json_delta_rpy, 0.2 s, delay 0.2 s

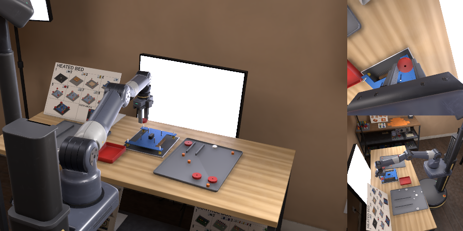R 746 83 81, 0 0 -100, 98 -20 0, 38. Base. Camera -966 -744 976, 85 33 -42, 37 -93 3

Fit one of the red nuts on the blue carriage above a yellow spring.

{"arm": {"grip": 0.00}}
